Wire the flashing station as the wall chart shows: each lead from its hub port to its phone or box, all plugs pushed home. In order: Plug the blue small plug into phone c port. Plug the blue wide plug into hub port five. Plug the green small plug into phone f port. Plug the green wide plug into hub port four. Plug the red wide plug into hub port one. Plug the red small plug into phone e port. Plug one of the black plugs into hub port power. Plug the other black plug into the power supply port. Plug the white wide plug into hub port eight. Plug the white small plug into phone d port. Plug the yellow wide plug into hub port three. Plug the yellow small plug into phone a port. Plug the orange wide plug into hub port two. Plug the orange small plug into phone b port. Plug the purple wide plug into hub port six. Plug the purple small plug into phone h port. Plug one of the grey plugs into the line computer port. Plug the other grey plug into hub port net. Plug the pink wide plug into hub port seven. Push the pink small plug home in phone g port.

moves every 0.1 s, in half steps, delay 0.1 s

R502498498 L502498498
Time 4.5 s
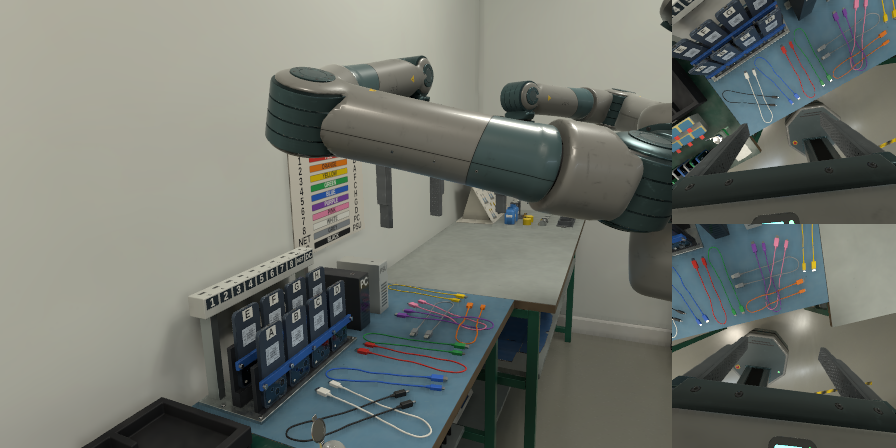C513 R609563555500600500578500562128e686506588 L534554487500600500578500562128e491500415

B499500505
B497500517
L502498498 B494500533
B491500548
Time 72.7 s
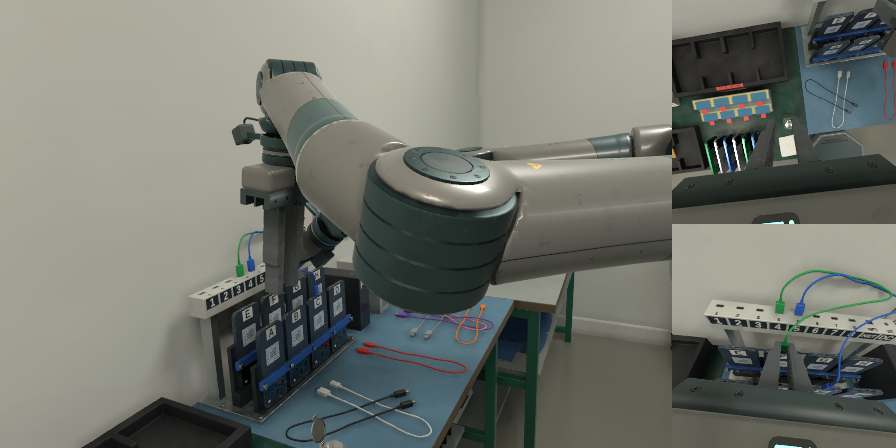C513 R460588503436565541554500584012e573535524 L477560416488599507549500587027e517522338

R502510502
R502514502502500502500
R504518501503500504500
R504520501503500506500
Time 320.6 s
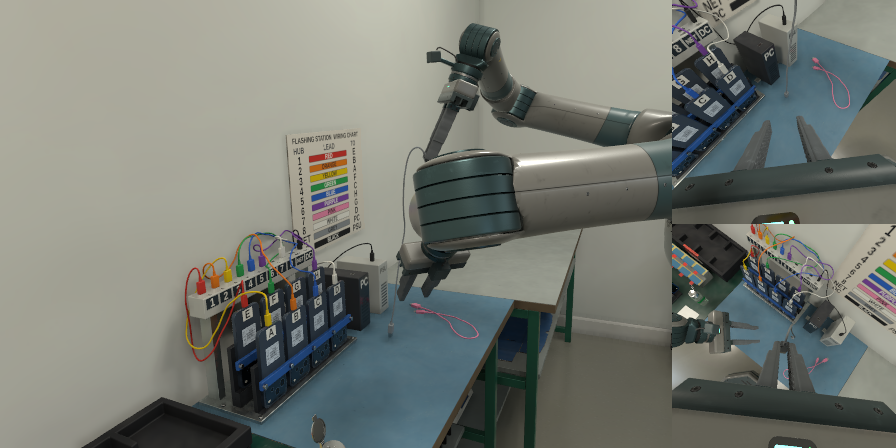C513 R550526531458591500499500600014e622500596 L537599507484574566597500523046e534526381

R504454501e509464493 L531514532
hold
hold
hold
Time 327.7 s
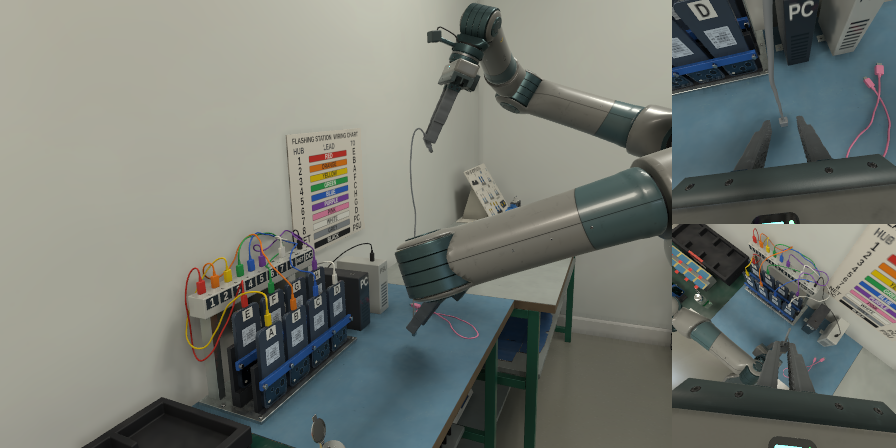C513 R550518532458591500499500600014e624491595 L540629531454583531555500583046e535560435

hold
hold
L496500503
L493500505498502502460
L493500505498502502460
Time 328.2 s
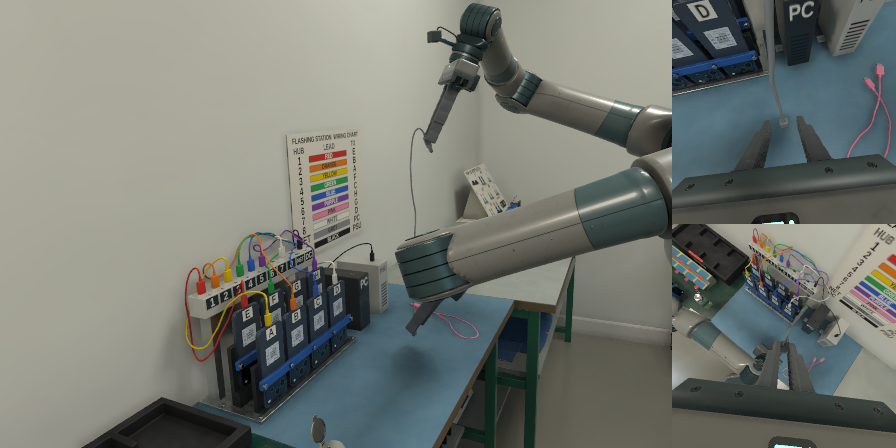C513 R550518532458591500499500600014e624491595 L539629532454583531556500583034e535560435

L496498503500500502466
L500498500500500500500
hold
hold
hold
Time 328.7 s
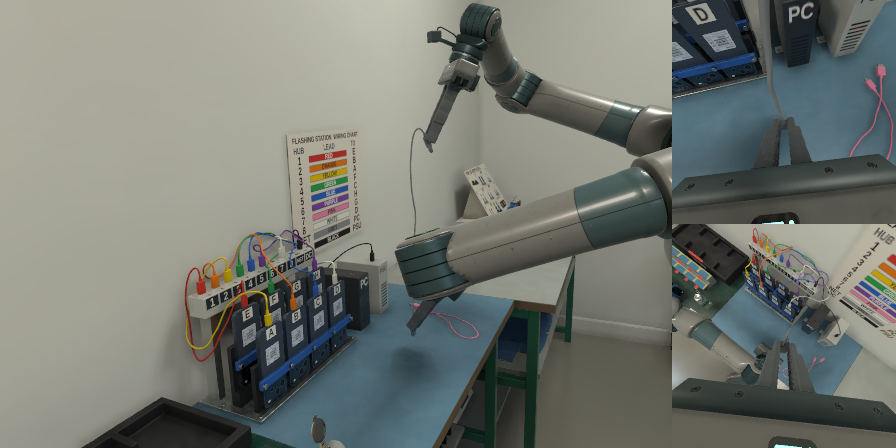C513 R550518532458591500499500600014e624491595 L539629532454583531556501583014e535559436

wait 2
R490496516 L499490492
R475492536 L494476485502500502500
R454490570500504502500 L485454472503500504500
R444488598500506502500 L475434459505500505500
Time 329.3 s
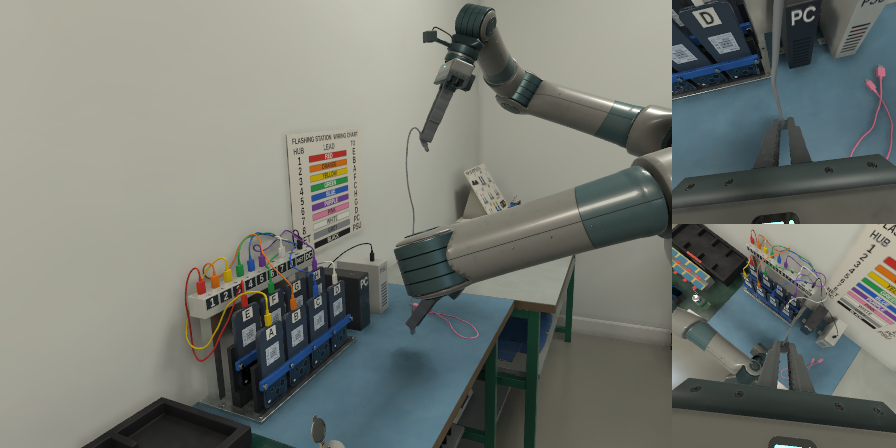C513 R547517535458591499499500600014e624491595 L538627531453583531556500583014e534559434

R455492616501514504500 L464412449505498503500
R477496625501524508500 L455394442503496504500
R506502627504532510500 L450382439
R528508625504538512500 L446376440500496502500
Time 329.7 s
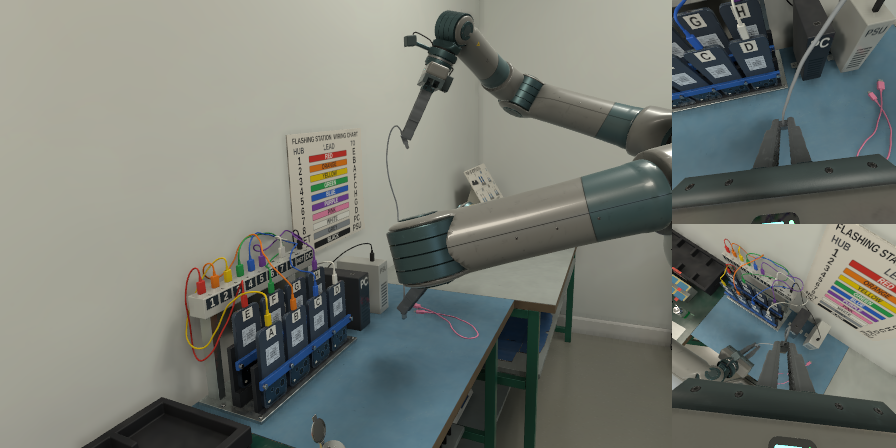C513 R540517556456590504509500600014e628494599 L531611522451581533555500583014e531550424

R537520622504538512500 L445374444500496500500
R539536617504536510500 L444376452
R535560608504528510500 L442380469
R530584601504522510500 L443382485
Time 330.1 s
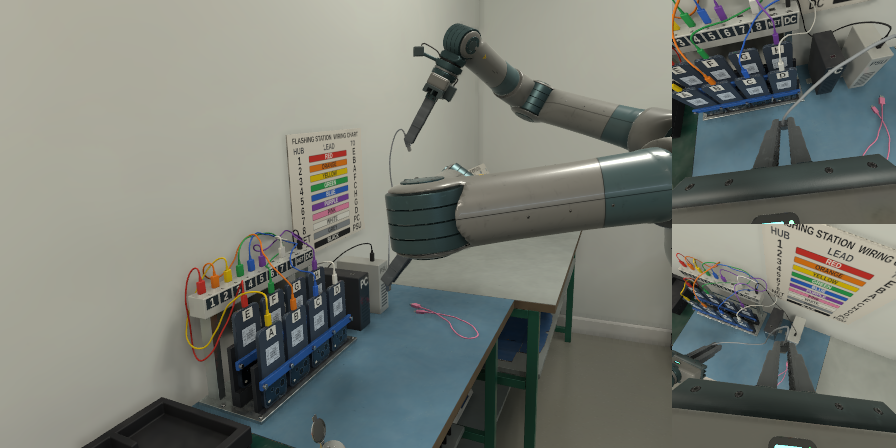C513 R546523579452586517532500595014e642500611 L520587512450581532554500584014e528533410

R527602595504516512500 L443384499500502500500
R524610589504512512500 L445388509500504500500
R515602583505508509500 L441398521500504500500
R504586574505504509500 L433412537
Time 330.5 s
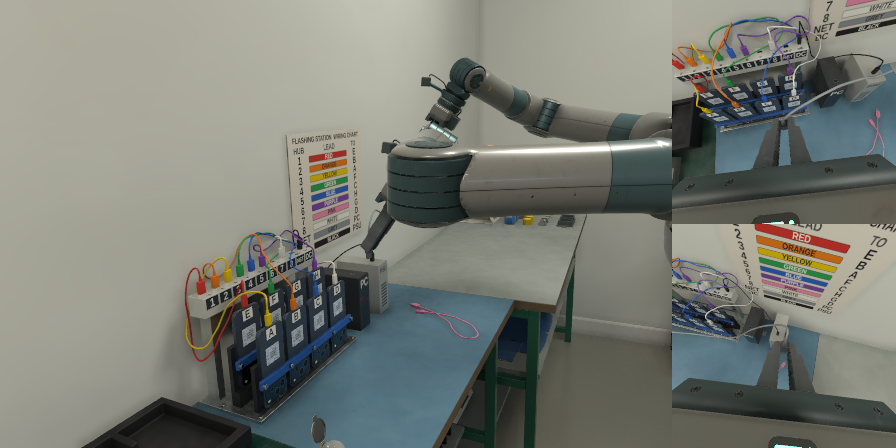C513 R549539594448583522539500592014e652510618 L511570513451581532555500583014e528524407

R488562563503498508500 L420436559498498498500
R474540553503494508500 L409458581498496498500
R463524546503492508500 L404472596498494498500
R458516545503492508500 L401478603498494498500
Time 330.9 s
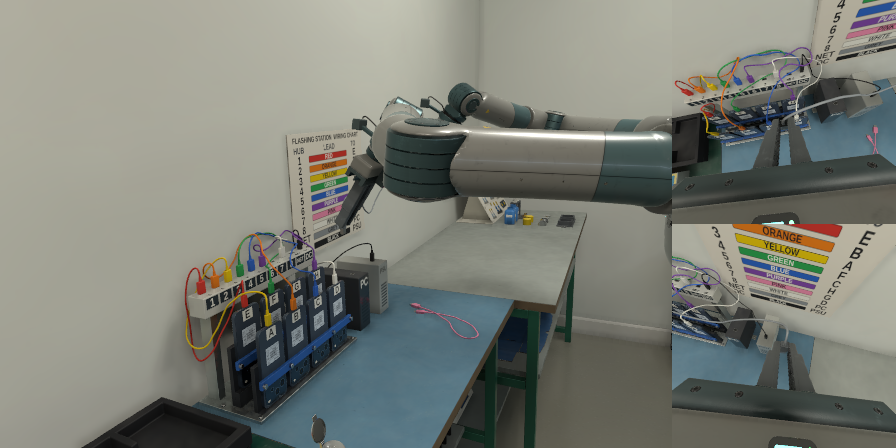C513 R546550605445580523538500592014e658519622 L497560524453583531554500584014e528517416

R458512543503490508500 L401482603498492498500
R459510539503490506500 L404488598500492498500
R466514532503492506500 L416502584500492500500
R473518522501494504500 L429518566500494500500
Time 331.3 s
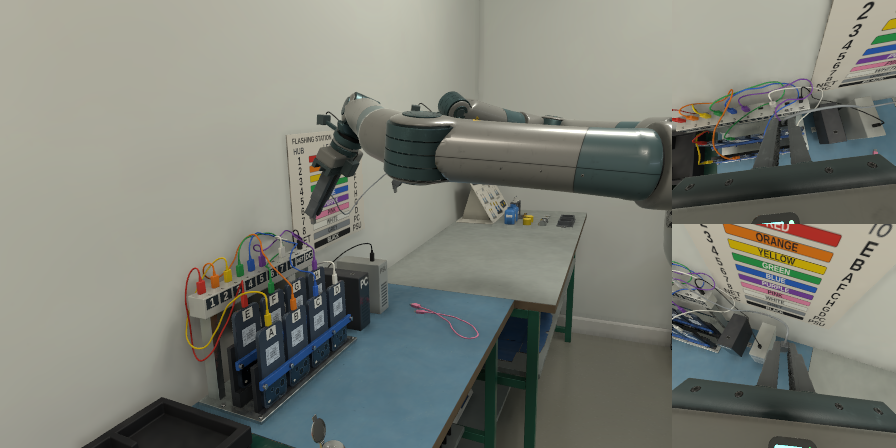C513 R538553613440578521532500595014e657523622 L478558543454585527550500586014e532514444

R483520511501496504500 L450542542
R492522503 L467560523
R500524498 L479570511
R501524496 L483568507
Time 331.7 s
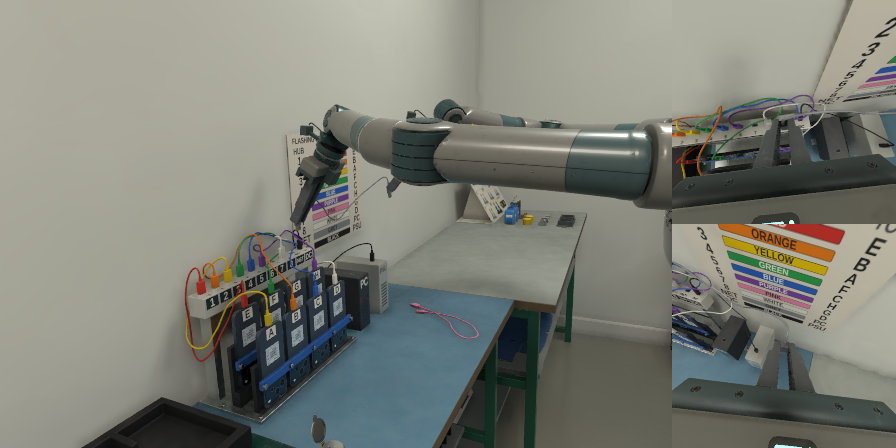C513 R536557615439577520531500595014e658526622 L470566550454585526549500587014e535519454

R501518496 L488554504
R502514498 L494538503
L498520500
hold
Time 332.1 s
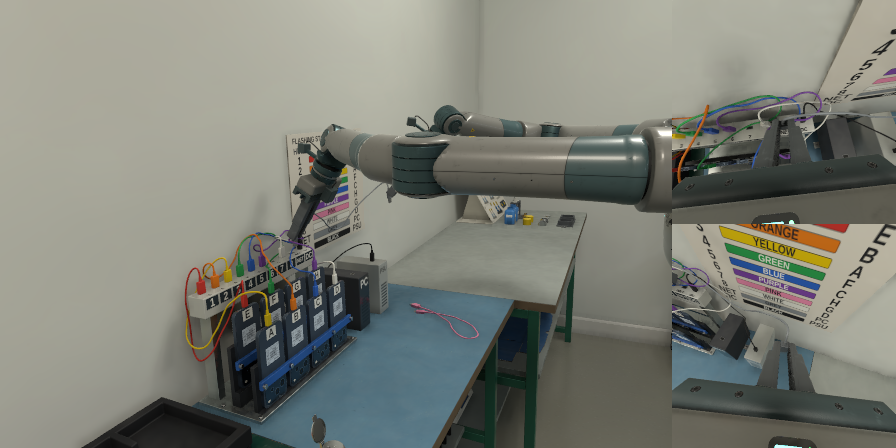C513 R536561615439576520531500595014e658527622 L468575551454585526549500587014e535523455

hold
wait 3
R499498496 L501496496
R499496494 L501496494
hold
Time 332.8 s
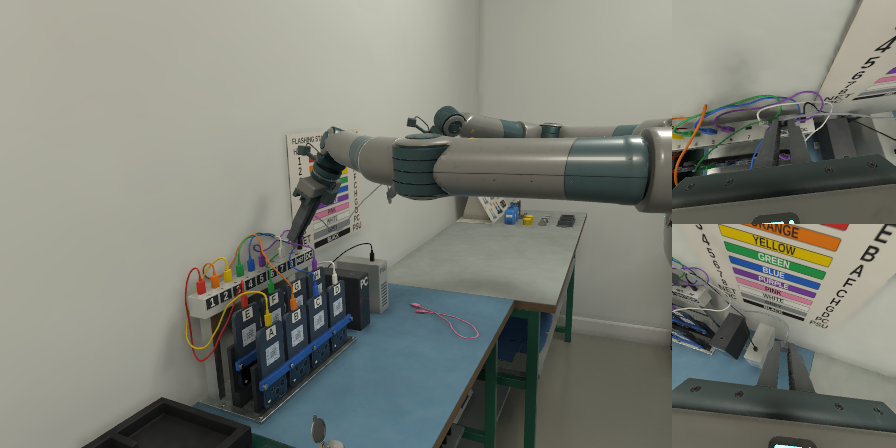C513 R536561615439576520531500595014e658527622 L468575551454585526549500587014e535523455

R499496494
hold
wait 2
L502490498
L500482500
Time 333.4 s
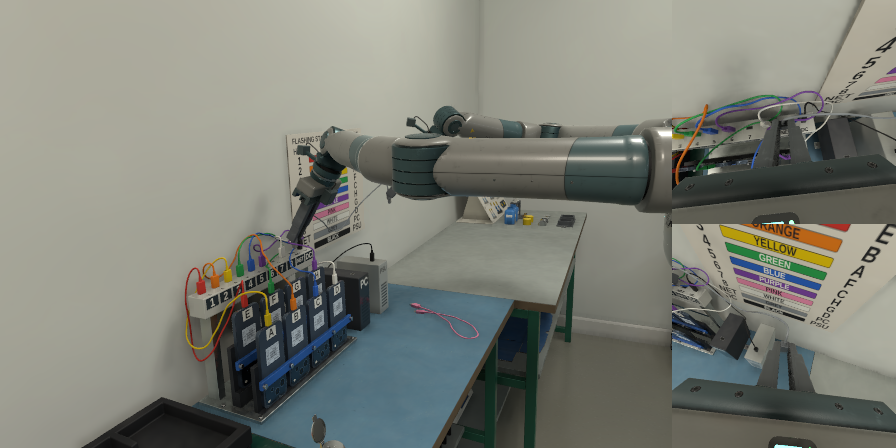C513 R535561615439577520531500595014e658527622 L468575550454585526549500587014e535523455

L490482504
L483490509
L483506507
L490516504
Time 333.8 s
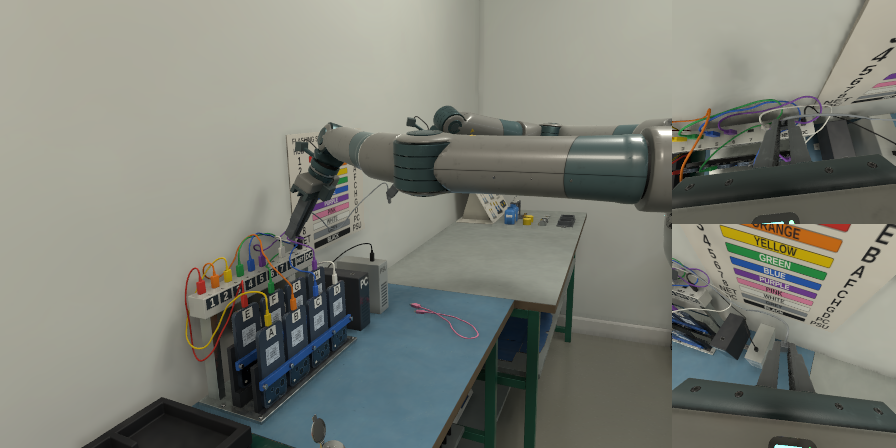C513 R535560614439576520531500595014e658527622 L467572551454585526549500587014e536522457

L499522496
L505522493
L507516491
L507512493
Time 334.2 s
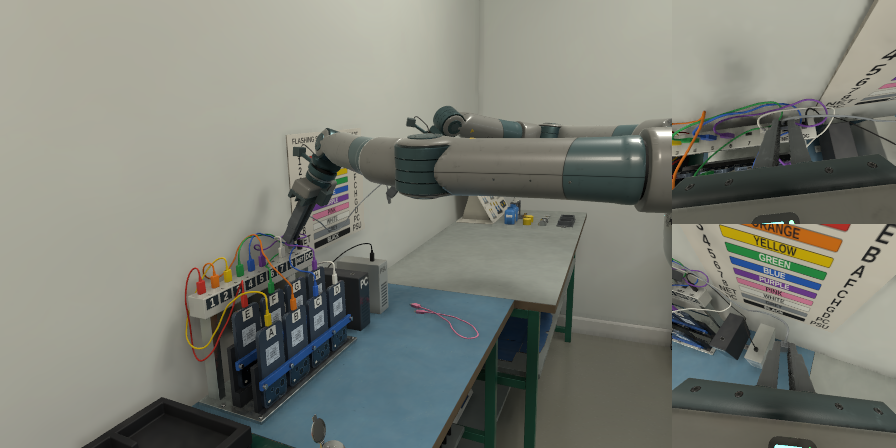C513 R535561615439577520531500595014e657527622 L466577552454585526549500587014e536524458

L502510498
L498508500
L498508500
L500508498
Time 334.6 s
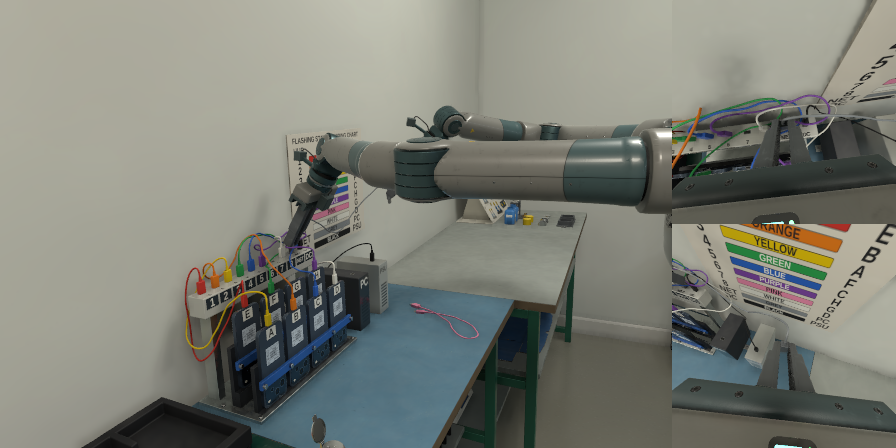C513 R535560614439576520531500595014e658527622 L466578552454585526549500587014e536525458

L501510496
L503514495502500502500
L503522493503500504500
L505530493503500506500
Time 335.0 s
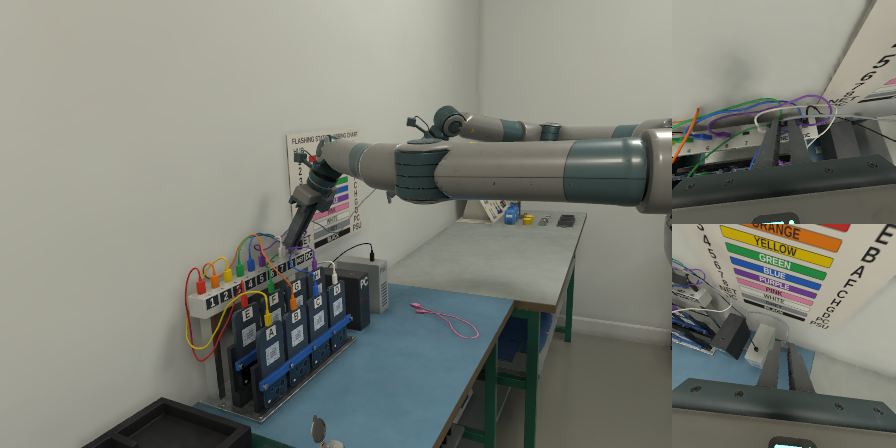C513 R536560614439576520531500595014e658527622 L465579552453584527549500587014e536526458

L505530495503500504500
L505530495500500502500
hold
hold
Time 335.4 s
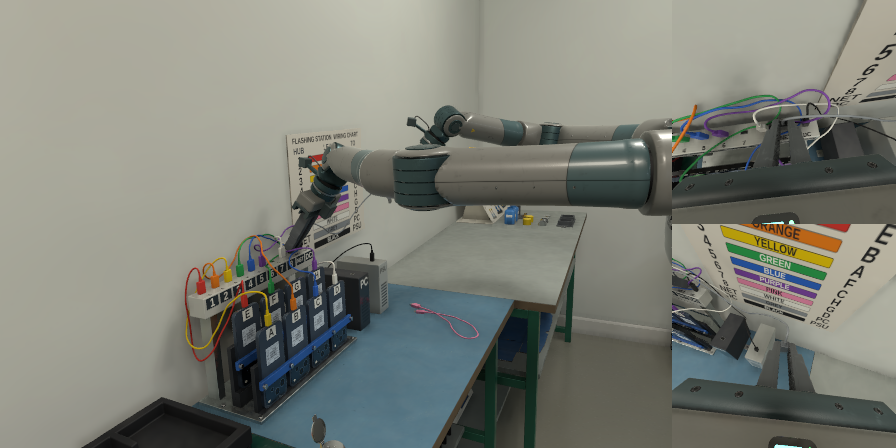C513 R536560614439576520531500595014e657527622 L466582552449581529549500587014e535528454

L503520495
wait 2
L503514495
L503508495
L503502495
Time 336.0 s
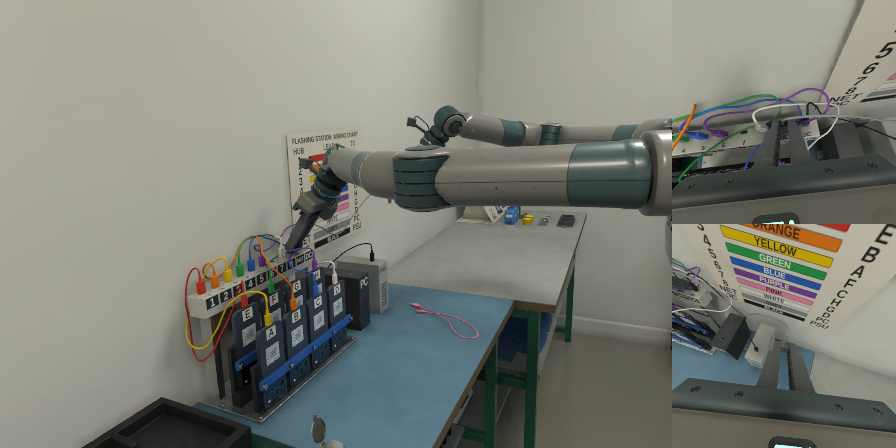C513 R535560615439576520531500595014e657527622 L466582552449581529549500587014e535528454

L503498495
L503496495500500498500
L503494495
hold
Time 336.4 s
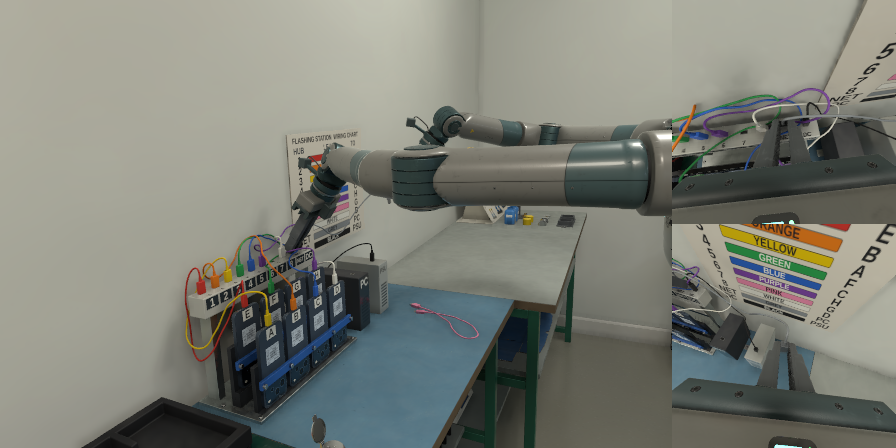C513 R535561615439577520531500595014e657527622 L466582552450581529549500587014e535528454

hold
hold
L503496495500500500511
L503498495
hold
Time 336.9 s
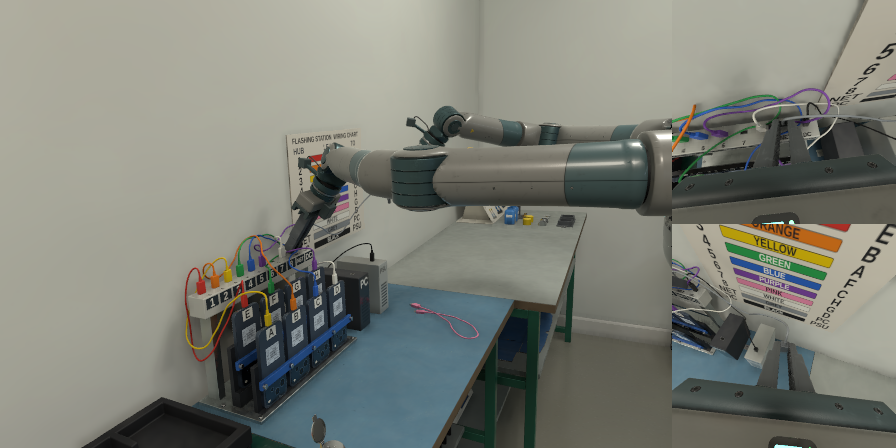C513 R535560615439577520531500595014e658527622 L466582552450581529549500587024e535528454

L505494495
L507486495
L517470489
L524452484
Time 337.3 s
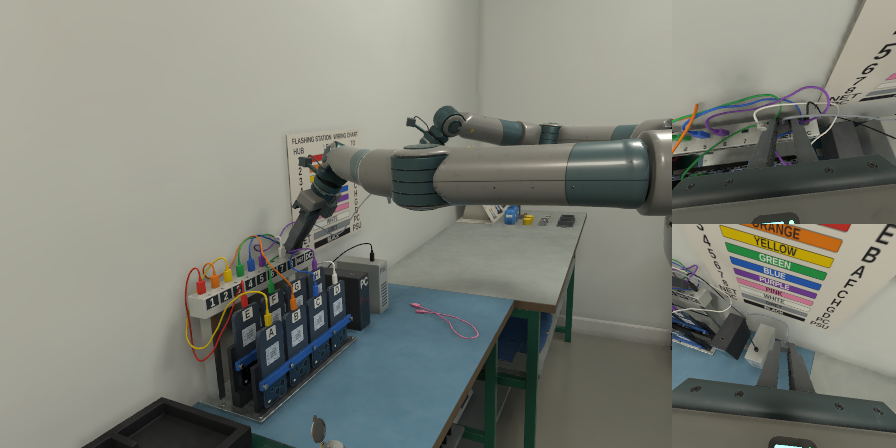C513 R535561615439577520531500595014e658527622 L467580551450581529549500587025e534527453

R501498494 L529434479
R498498490 L532422475500500498500
R488506474502502500500 L537422464497500494500
R474516451502506500500 L546432444495500491500
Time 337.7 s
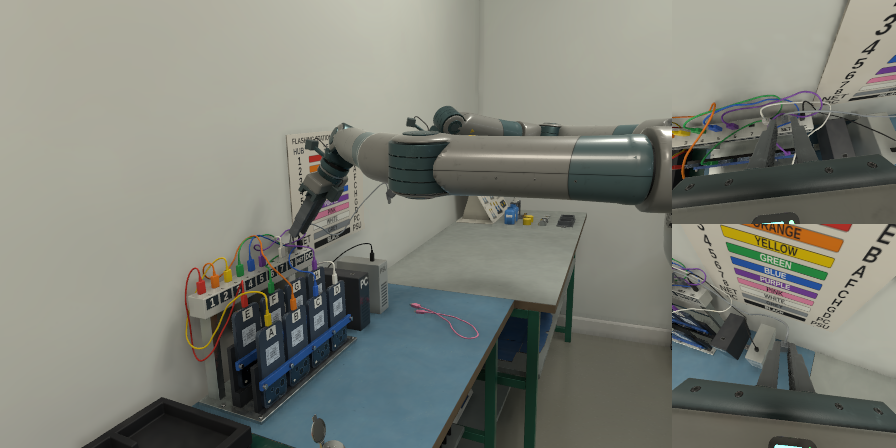C513 R535561614439576520531500595014e657527622 L471569548450582529549500587025e533522449

R457528420502510502500 L560452420492500485500
R443538397500514502500 L573472396489500479500
R435542381500516502500 L582486380486500476500
R432544375500516502500 L589494373486500474500
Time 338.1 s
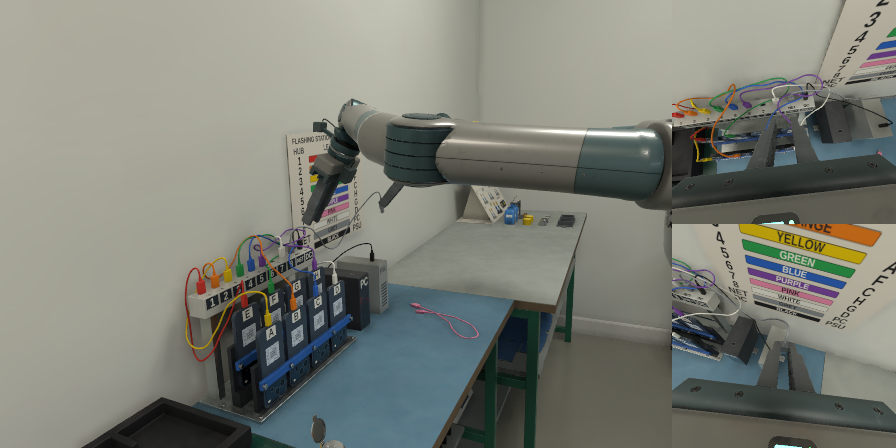C513 R527566601440576524537500593014e648529618 L482561535457587525549500587025e531515438

R434548373502516502500 L593496370486500474500
R434548377502514502500 L595496370484500474500
R440552390503514504500 L595496372484500474500
R450554411501512504500 L594496374484500472500
